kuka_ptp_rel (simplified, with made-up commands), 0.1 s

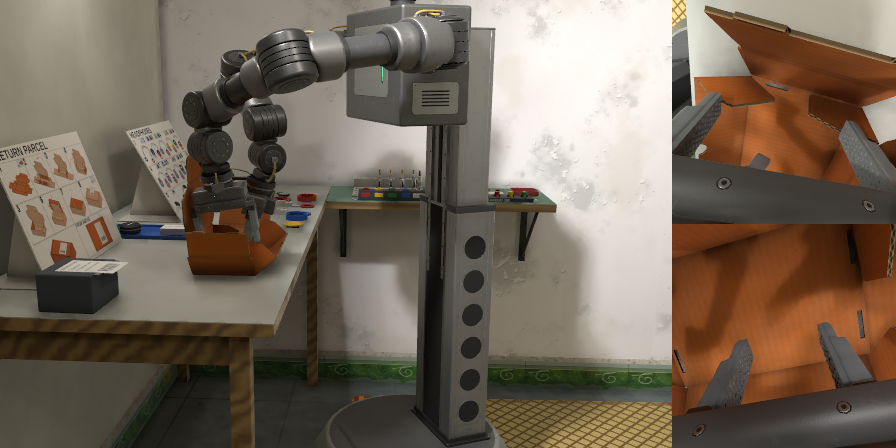R joints 81 -13 -118 84 -71 -18 32, 459 29 47, 22 -8 -97, -38 -92 -1, 60. L joints 86 16 -112 79 -68 11 42, 525 147 83, -18 -4 -98, 91 -38 -15, 107. Torso joints 813. Base. Camera 817 1665 459, -33 -92 -22, -94 33 0

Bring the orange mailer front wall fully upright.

R: PTP_REL {A1 2.75, A2 -0.54, A3 -0.96, A4 5.08, A5 -0.70, A6 -0.20, A7 5.75}
R: GRIP(20.1)
L: PTP_REL {A1 0.02, A2 0.09, A3 0.02, A4 0.07, A5 0.01, A6 0.01, A7 -0.03}
L: GRIP(108.8)
